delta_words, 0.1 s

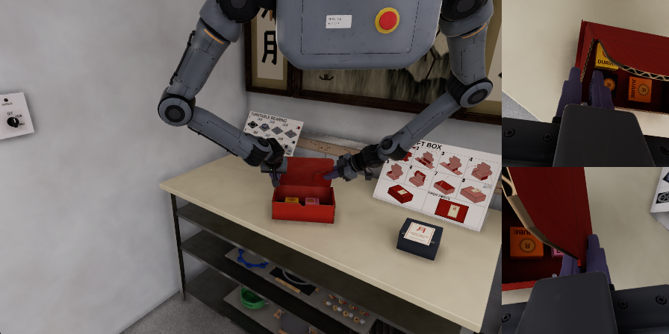R 302 565 1235, -66 57 49, 11 -57 81, 9. L 88 543 1195, 12 74 66, 98 0 -17, 14. Base. Camera 1533, -1 39 92, 100 2 0

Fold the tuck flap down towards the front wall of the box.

R down 3 near 3 tipnear 1 cw 1 tipleft 1 close 3 L left 5 up 32 near 20 tipaway 0 close 14 B500500500
